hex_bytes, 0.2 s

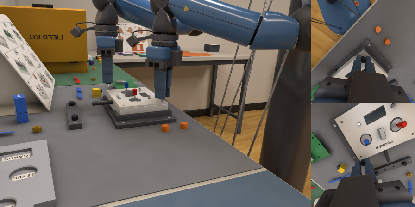R -140 152 726, 0 100 0, 12 0 -99, 15. L 23 168 627, 0 100 0, -52 0 -85, 14. Base. Camera 238, 1 30 95, 100 -3 0

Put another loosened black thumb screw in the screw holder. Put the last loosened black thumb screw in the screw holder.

76B89182E80D801CA2E9A800800800800800800EB6800800800
